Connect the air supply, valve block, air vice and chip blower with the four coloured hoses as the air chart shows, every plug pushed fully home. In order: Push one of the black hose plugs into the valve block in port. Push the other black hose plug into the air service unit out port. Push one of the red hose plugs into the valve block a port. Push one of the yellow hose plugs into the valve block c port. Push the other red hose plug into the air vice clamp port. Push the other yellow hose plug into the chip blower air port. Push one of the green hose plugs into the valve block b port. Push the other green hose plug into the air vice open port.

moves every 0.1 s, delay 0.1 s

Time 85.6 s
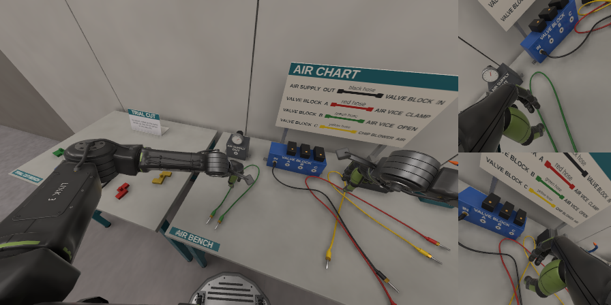C545 R599610322500600502554498584028t515525624i524568626m506568625r490540566l478539560e635555241 L507637342498600496449496414027t515474624i523432625m506432625r490460566l479461560e421571311

hold
B499498498
B498492492
B495483484
B492475476
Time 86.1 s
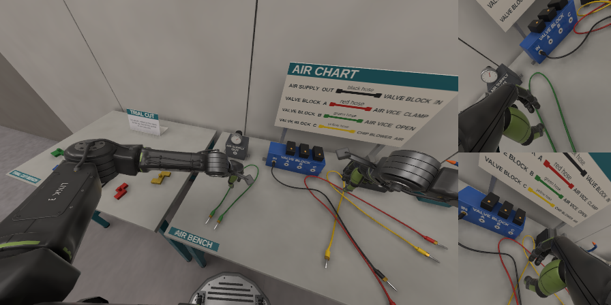C545 R599609322501600502554498584028t515525624i524568626m506568625r490540566l478539560e638555239 L508637342498600496449496414027t515474624i523432625m506432625r490460566l479461560e424571311

R504500497 B489467469
B487460462
B485454457
B483450452
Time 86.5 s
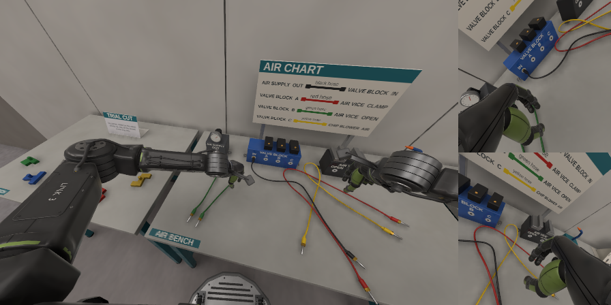C545 R599610322500600502555498584028t515525624i524568626m506568625r490540566l478539560e638555237 L508637342498600496449496414027t515474624i523432625m506432625r490460566l479461560e426571311

B481447449
B480445446
B480444446
B481445447
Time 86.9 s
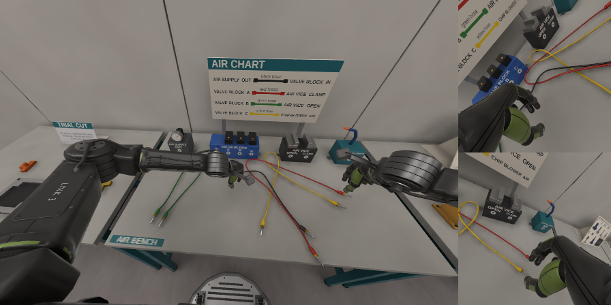C545 R599610322500600502554499584028t515525624i524568626m506568625r490540566l478539560e638555237 L507637342498600496449495414027t515474624i523432625m506432625r490460566l479461560e426571311

B482447449
B483451452
B485455457
B487461463
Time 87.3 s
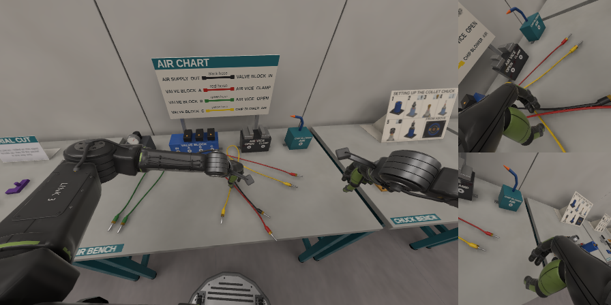C545 R598610322500600502554499584028t515525624i524568626m506568625r490540566l478539560e636554239 L507637342498600496449495414027t515474624i523432625m506432625r490460566l479461560e423571311

B489467469
B492475476
B495484485
B498492492
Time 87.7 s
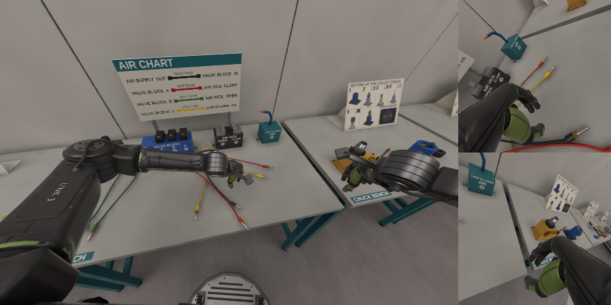C545 R597610323500600502554498584028t515525624i524568626m506568625r490540566l478539560e634554242 L506637343498600496449496414027t515474624i523432625m506432625r490460566l479461560e420571311

hold
hold
hold
hold
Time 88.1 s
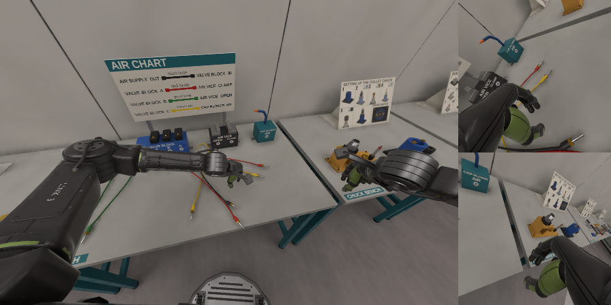C545 R598609322500600502554498584028t515525624i524568626m506568625r490540566l478539560e635554242 L507638343498600496449496414027t515474624i523432625m506432625r490460566l479461560e421571311

hold
hold
hold
hold
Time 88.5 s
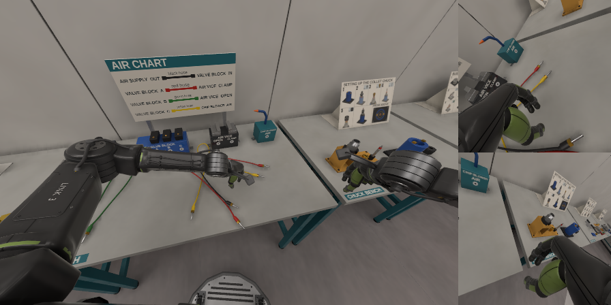C545 R598610322500600502554499584028t515525624i524568626m506568625r490540566l478539560e634555241 L507637342498600496449496414027t515474624i523432625m506432625r490460566l479461560e421571311

hold
L494504484
L489509468500499500500
L487511463501498500500
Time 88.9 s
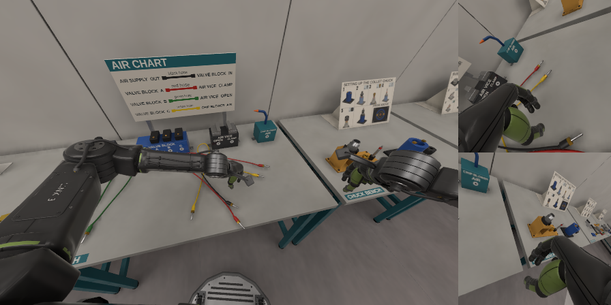C545 R598610322500600502554499584028t515525624i524568626m506568625r490540566l478539560e634555241 L506639338498600496449495414027t515474624i523432625m506432625r490460566l479461560e418573309

L488510466
L492506479
L497502493e499499500
hold
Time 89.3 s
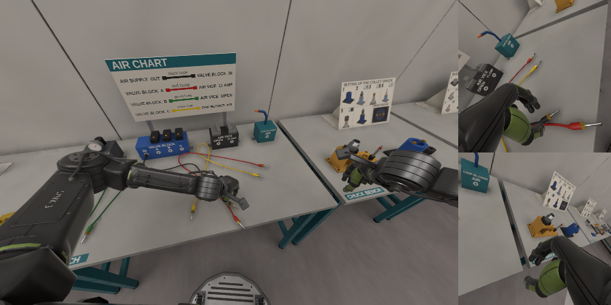C545 R599610322500600502554498584028t515525624i524568626m506568625r490540566l478539560e635555242 L502643327498600497451497413027t515474624i523432625m506432625r490460566l479461560e415576308

hold
hold
hold
L512510496
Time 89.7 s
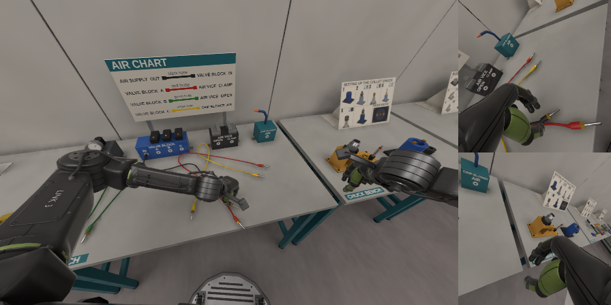C545 R598610322500600502554498584028t515525624i524568626m506568625r490540566l478539560e635555241 L502643327498600497451496413027t515474624i523432625m506432625r490460566l479461560e415576307

L523522494
L520525494
L511522496
L504518497
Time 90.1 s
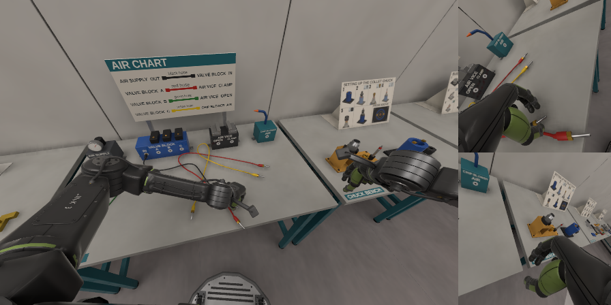C545 R598610322500600502554499584028t515525624i524568626m506568625r490540566l478539560e634555241 L510653325498600496451496413027t515474624i523432625m506432625r490460566l479461560e423584308

L499512499e503505499
hold
L500500499
hold
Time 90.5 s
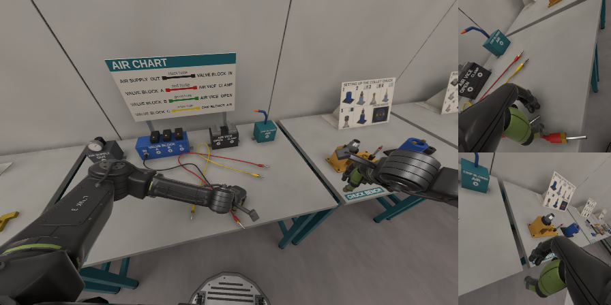C545 R598610322500600502554498584028t515525624i524568626m506568625r490540566l478539560e635555242 L510656325498600497451496413027t515474624i523432625m506432625r490460566l479461560e425586308

Li501499500
Lt500501500i501498500m500499500
hold
L498500499i501498501
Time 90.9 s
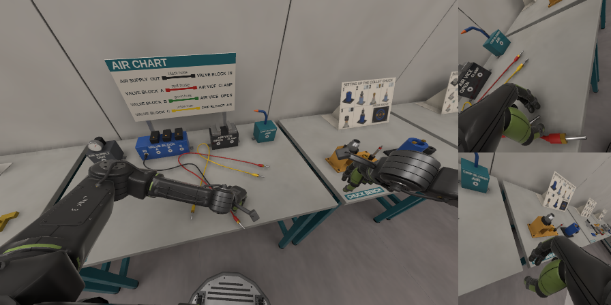C545 R598610322500600502554498584028t515525624i524568626m506568625r490540566l478539560e635555242 L511656325498600497451496413028t515475624i524432625m506431625r490460566l479461560e424586308

L496499501
L494499502i500498501
L491500504
L488500506
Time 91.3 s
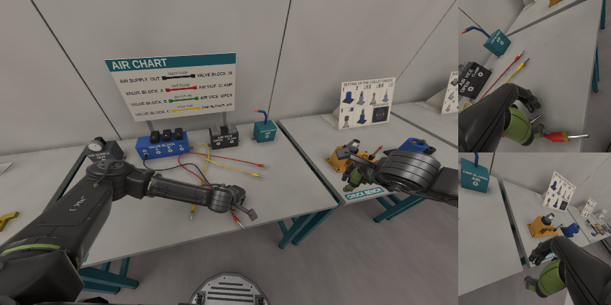C545 R598610322500600502554498584028t515525624i524568626m506568625r490540566l478539560e634555242 L509656326498600497451496413029t515475624i524431626m506431625r490460566l479461560e422585308

L487500506
L487500506
L488500506
L489500505
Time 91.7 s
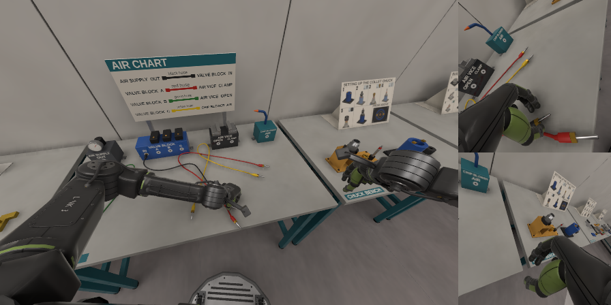C545 R598610322500600502554498584028t515525624i524568626m506568625r490540566l478539560e635555242 L504656329498600497450496413029t515475624i524431626m506431625r490460566l479461560e418584306

Li499499500
L497500501
hold
hold
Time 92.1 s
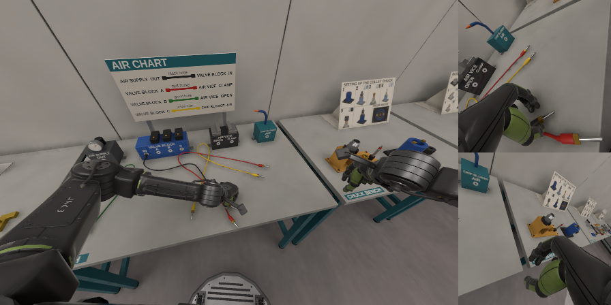C545 R598610322500600502554498584028t515525624i524568626m506568625r490540566l478539560e635555242 L502656330498600497450496413029t515475624i523431625m506431625r490460566l479461560e417583306

hold
hold
Lt500500501
L497501499t500496500i500505500m500504500
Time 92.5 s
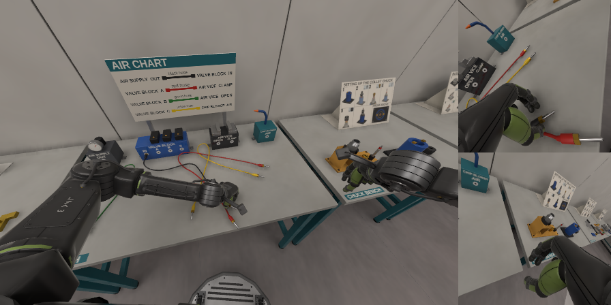C545 R598610322500600502554498584028t515525624i524568626m506568625r490540566l478539560e635555242 L502656330498600497450496413029t515475624i523431625m506431625r490460566l479461560e417583306

L496501498501500501500t500496500
L495501497t500495500m500504500
Lt500496500i500506500m500504500
Lt500496500i500505500m500504500
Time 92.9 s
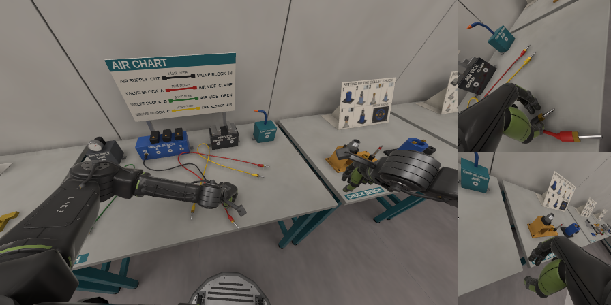C545 R598610322500600502554498584028t515525624i524568626m506568625r490540566l478539560e635555242 L501656329498600498450497413020t515471624i523435626m506436625r490460566l479461560e416584306

Lt500496500i500506500m500504500
Lt500496500i500506500m500504500
Lt500496500i500506500m500504500
Lt499500500m500504501
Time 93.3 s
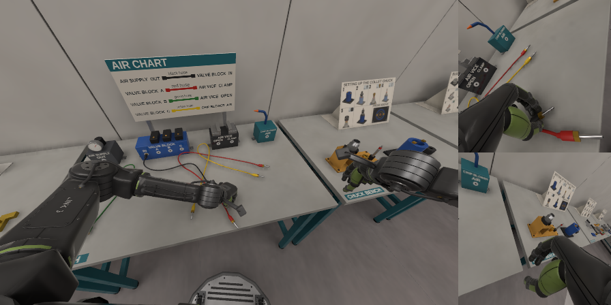C545 R598610322500600502554498584028t515525624i524568626m506568625r490540566l478539560e635555242 L501656329498600498450497413012t516468625i524441626m506440625r490460566l479461560e416584306

Li500501499m500505500
L498500498t501489497i499507498m500504498r500500499l500500499
Lt502477492i498512495m500508495r500500497l501500497
L499500499t503468487i497516494m499512493
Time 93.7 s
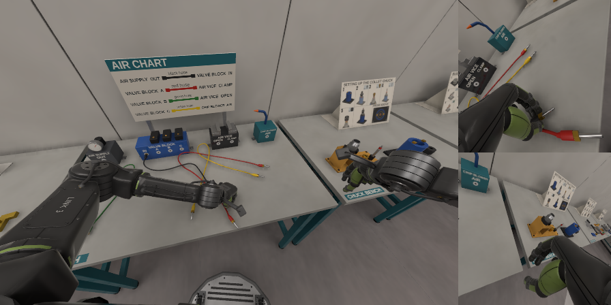C545 R598610322500600502554498584028t515525624i524568626m506568625r490540566l478539560e635555242 L501656329497600497451497413009t515467625i524443626m506443625r490460565l479461559e416583306

Lr500500497
Lt503471488r500500497l501499497
hold
L499496500r500500497
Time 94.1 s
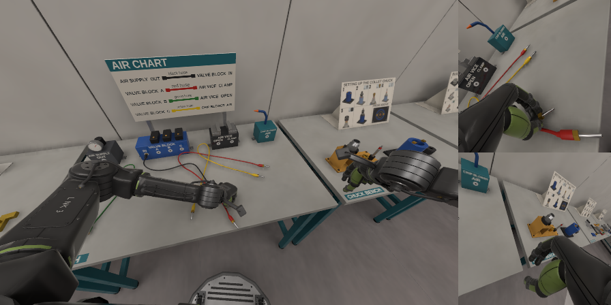C545 R599610322500600502554498584028t515525624i524568626m506568625r490540566l478539560e635555242 L501656329497600497451496413008t515466624i524444626m505443625r490460562l479460555e416584306

L499491500499500498500r500500497l500500498e498492502
L498485500496499493500
L497482500493499487500r500499497l500500498
L496480501492499485500
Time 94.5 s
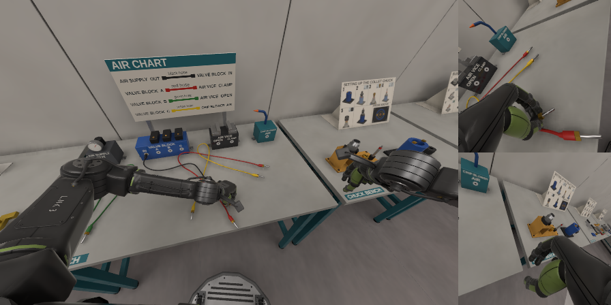C545 R598610322500600502554499584028t515525624i524568626m506568625r490540566l478539560e634555241 L501651329508599491451496413008t514466624i524444626m505443625r490460559l479460553e411580304

L495479501491498484500
L493476502493494486500r500499499l500499499
L491473502495488489500
L490471501495485490500
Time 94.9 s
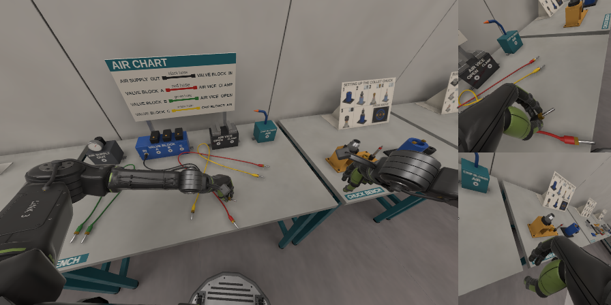C545 R599610322500600502554498584028t515525624i524568626m506568625r490540566l478539560e635555241 L499640330529594483459497409008t514466624i524444626m505443625r490459557l479459551e401578299

L489471501495485491500r499499499l500499499e483493489
L488472502495485491500e484491490
L488472503495485491500
L488473502495486491500
